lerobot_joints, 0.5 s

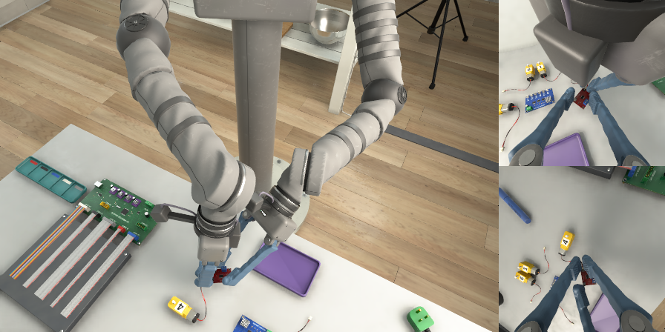R joints 79 -5 -90 35 -142 94 97, 724 -33 56, 24 -18 -95, -96 -17 -21, 3. L joints 39 18 -43 82 -150 54 -35, 707 7 58, 60 -56 -57, -76 -63 -18, 31. Camera 957 89 724, -61 -8 -79, -11 99 -1
{"right_j1.pos": 79.1, "right_j2.pos": -5.0, "right_j3.pos": -90.4, "right_j4.pos": 35.0, "right_j5.pos": -142.0, "right_j6.pos": 93.6, "right_j7.pos": 97.0, "right_grip.pos": 3, "left_j1.pos": 39.4, "left_j2.pos": 17.9, "left_j3.pos": -42.6, "left_j4.pos": 82.1, "left_j5.pos": -149.9, "left_j6.pos": 54.2, "left_j7.pos": -34.9, "left_grip.pos": 25}

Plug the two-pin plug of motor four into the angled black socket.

{"right_j1.pos": 79.1, "right_j2.pos": -5.2, "right_j3.pos": -90.2, "right_j4.pos": 35.3, "right_j5.pos": -141.8, "right_j6.pos": 93.5, "right_j7.pos": 97.0, "right_grip.pos": 0, "left_j1.pos": 39.2, "left_j2.pos": 18.0, "left_j3.pos": -42.4, "left_j4.pos": 82.2, "left_j5.pos": -148.8, "left_j6.pos": 53.7, "left_j7.pos": -35.4, "left_grip.pos": 0}
